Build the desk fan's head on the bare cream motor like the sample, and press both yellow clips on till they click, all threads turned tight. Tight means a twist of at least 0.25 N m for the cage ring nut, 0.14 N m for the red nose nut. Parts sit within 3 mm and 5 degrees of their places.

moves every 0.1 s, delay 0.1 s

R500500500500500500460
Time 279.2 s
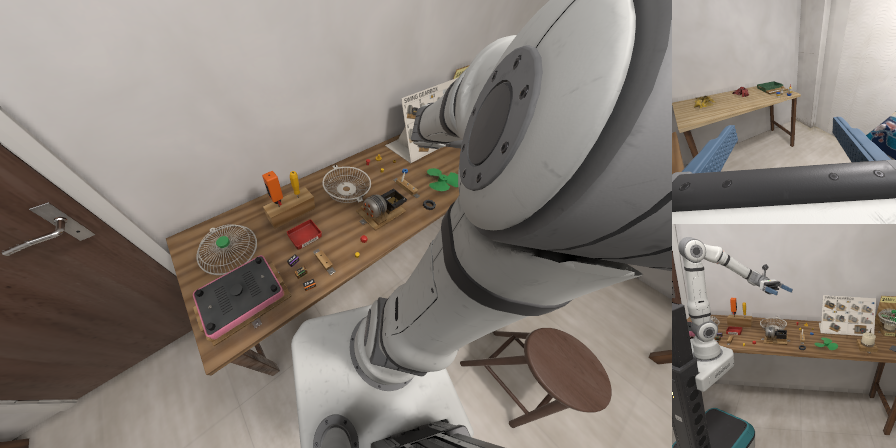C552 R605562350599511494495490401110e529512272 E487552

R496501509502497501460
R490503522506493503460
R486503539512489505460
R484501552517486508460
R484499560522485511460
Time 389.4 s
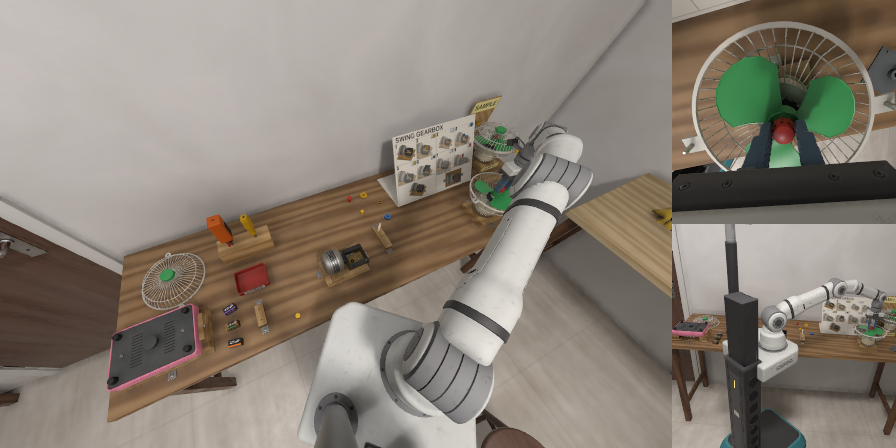C555 R659661402500600500597500526026e604579330 E517556

hold
R500500500500500500500
R500501499500500500512
hold
R500501499500500500500
hold
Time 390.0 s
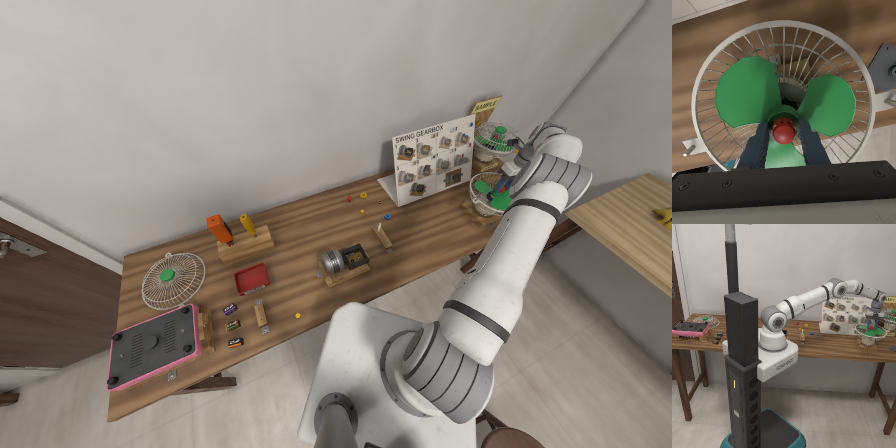C555 R659661402500600500597500525038e605580330 E517556

hold
hold
R500487500500499500522
R498475500
R491470499501497500500
R480476497501495500500
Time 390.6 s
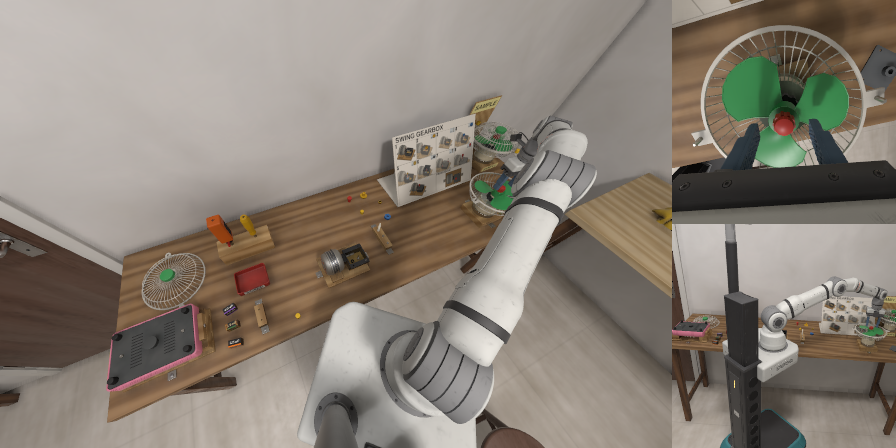C555 R659655402500600500597500526060e604577330 E517556

R464480494501491499500
R450483492501487498500
R439486489501484498500
R435490487501482499500
R434494486501481499500
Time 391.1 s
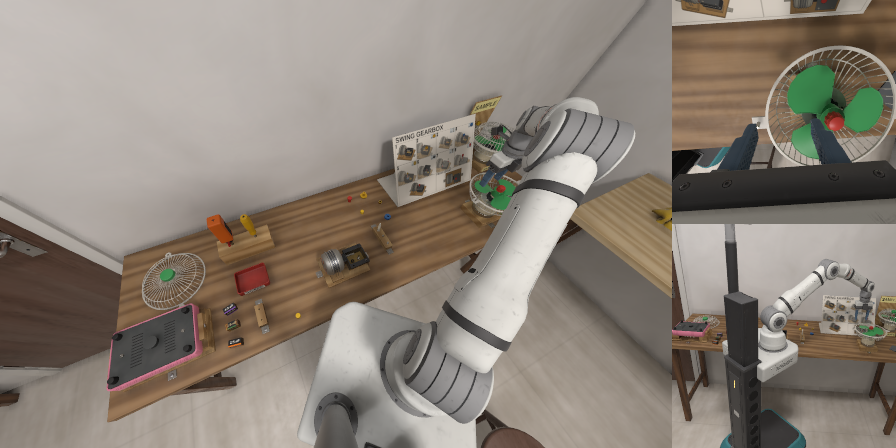C555 R636646398502600503589497546060e591555324 E517556

R433496485501480499500
R433498484501479499500
R433499483501478498500
R434500482501477498500
R434500482501476498500
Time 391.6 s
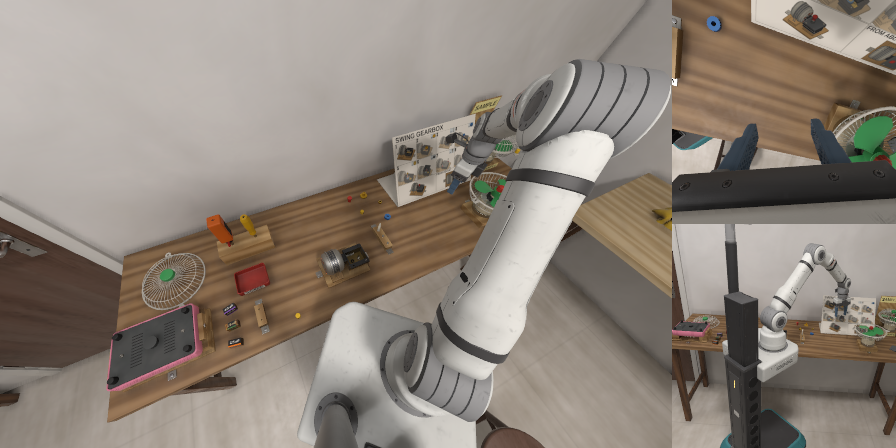C555 R602645390504600506566493575060e572536315 E517556

R434501482502475499500
R434502481502474499500
R434502480502472498500
R434502480502471498500
R435503480502470498500
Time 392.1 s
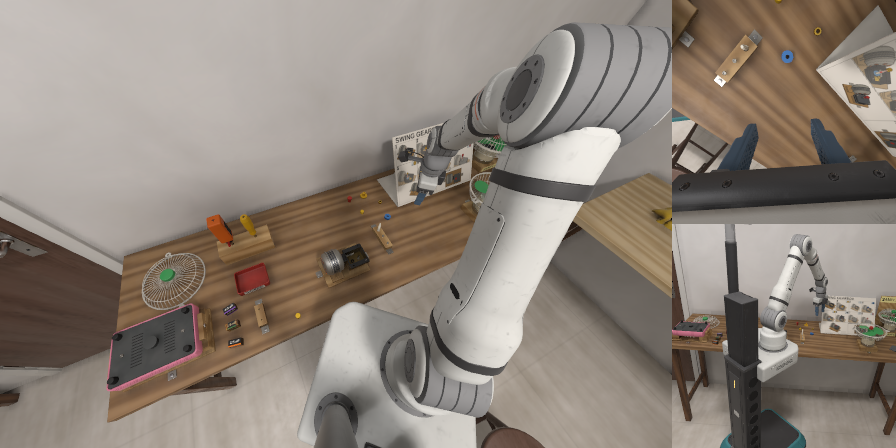C555 R568646380504599512524487596060e556525305 E517556

R435504479502470498500
R435504478502469497500
R434504478503468497500
R434504478503466498500
R434504478503466498500
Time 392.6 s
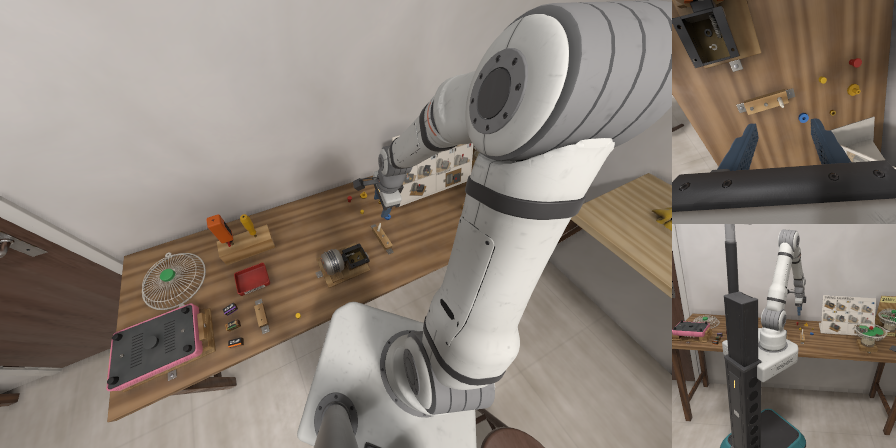C555 R534648368501598518469483593060e543521297 E517556

R435505478503465497500
R434505477503465497500
R434505477503465498500
R434505477504465498500
R433505477504465498500
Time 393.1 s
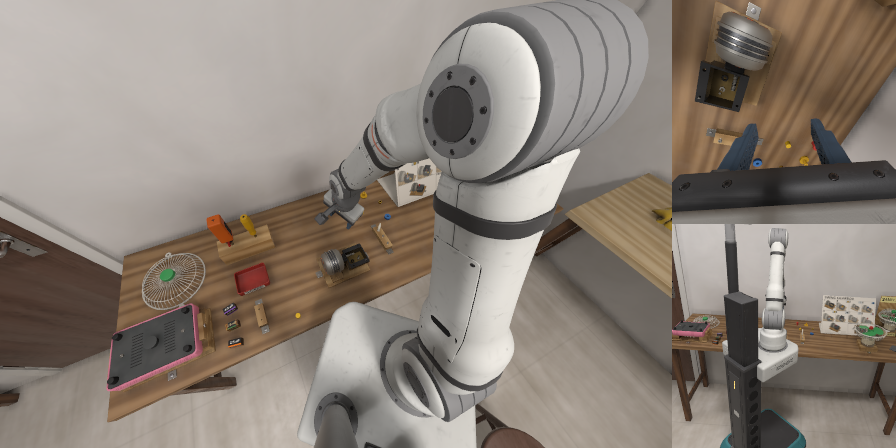C555 R501650356494597522419482556060e531520291 E517556

R433506477504465497500
R433506477504466498500
R433506478505467498500
R433505478505468499500
R432505478505469499500
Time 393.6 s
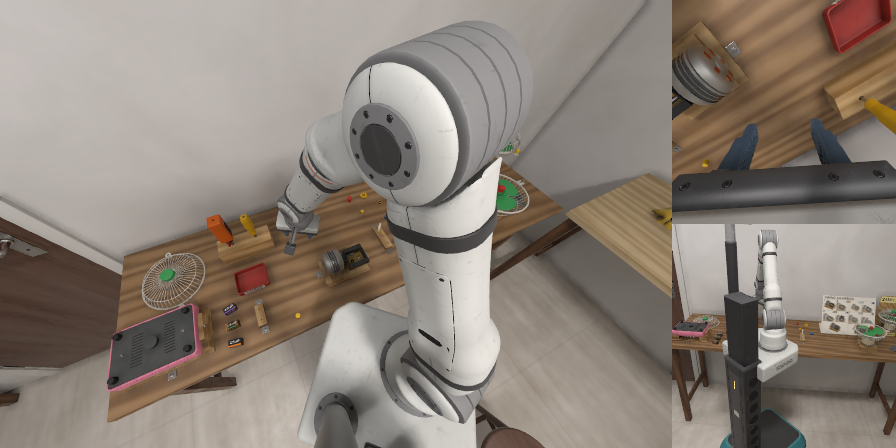C555 R467653344485596524401484498060e517522289 E517556

R432506478505471499500
R432506479505473499500
R432506480505474499500
R431506481505476499500
R431507482505478500500
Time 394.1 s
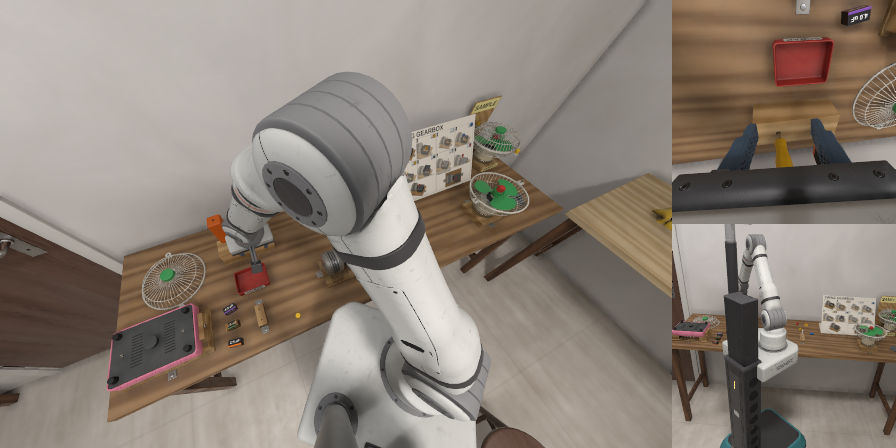C555 R433656332475594523414490450060e500529287 E517556

R431507483505480500500
R432507484504481501500
R431507485504483501500
R431508487504485501500
R431509489504486501500
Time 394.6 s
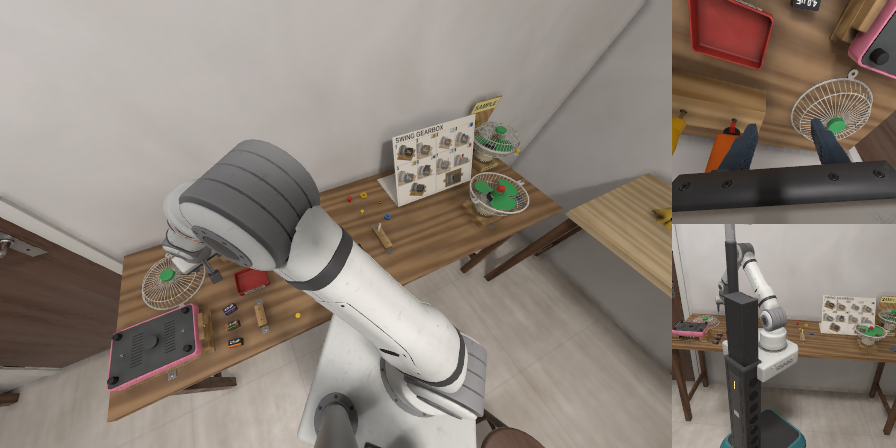C555 R398660323468593521436495423060e482541284 E517556

R432512492504488501500
R433514495504489501500
R440518498503491501500
R450521501502494501500
R466524504501497501500
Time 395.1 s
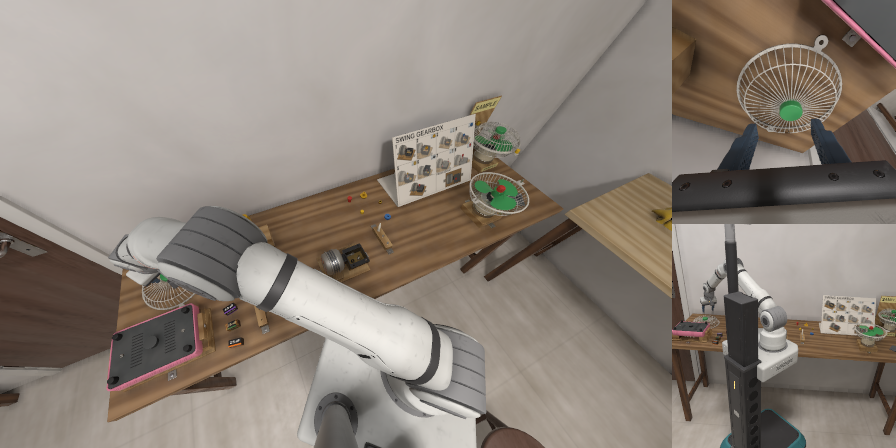C555 R365667320464591519453500412060e464562283 E517556

R480523506
R491515505500499501500
hold
hold
R501500501
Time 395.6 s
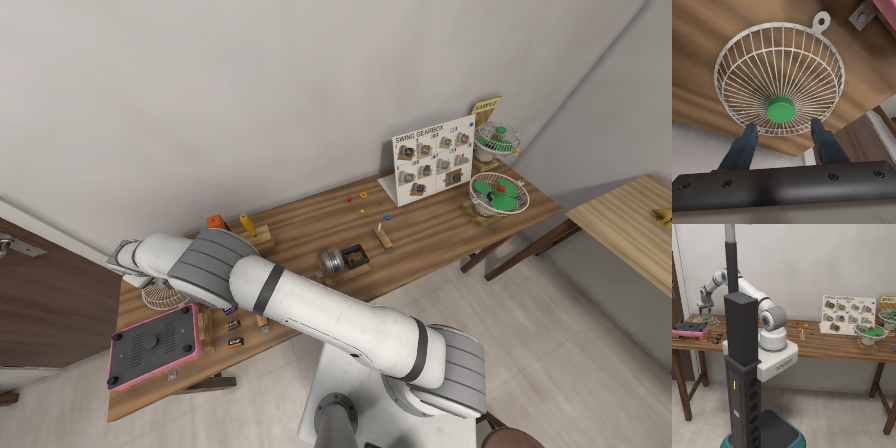C555 R357675321463591519455500411060e457577284 E517556

hold
hold
R500500501
R500500502
hold
hold
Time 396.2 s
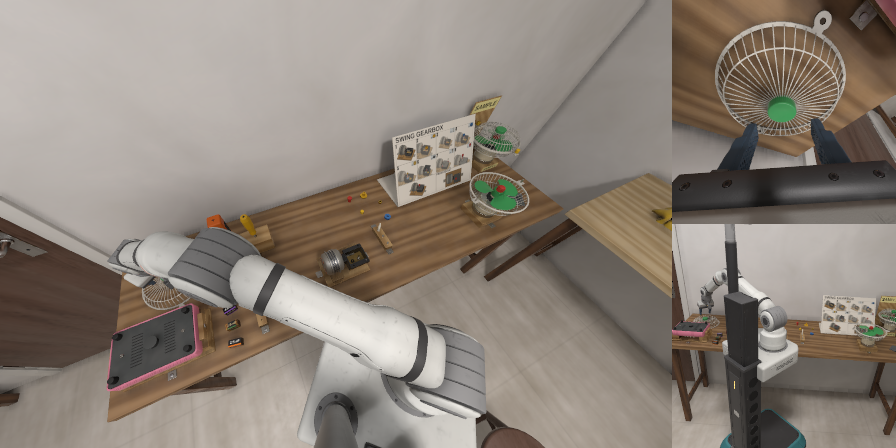C555 R358675321462591519455500411060e457577285 E517556

hold
R496512503500501500500
R491524506
R489529507
R490523505
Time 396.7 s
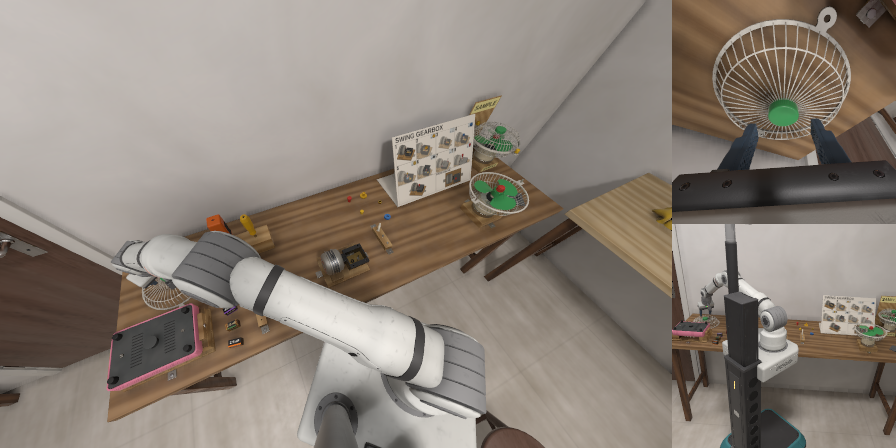C555 R356679323463591519454500411060e456582286 E517556

R493517503
R494514503
hold
R499503501
R500500500501500500460
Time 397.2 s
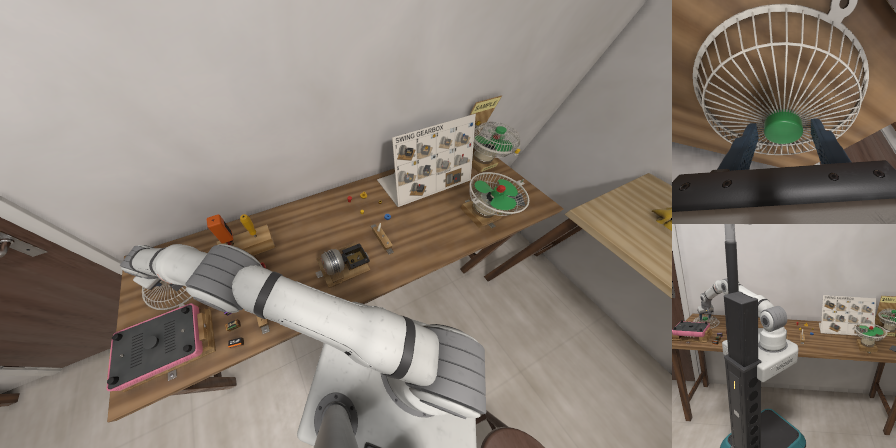C555 R352688325463591519454500411060e453593287 E517556

R500500500501500500460
R500500500500500500460
R500500500500500500460
R500500500500500500460
R500501499500500500460
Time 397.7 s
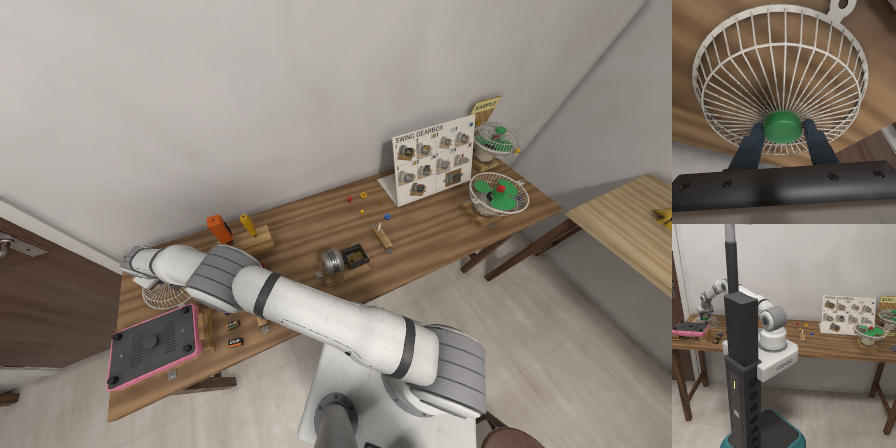C555 R352688325463591520454500411042e453593287 E517556

R500501500500500500490
R500501500500500500490
R500501500500500500490
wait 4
R500484500
R500466501
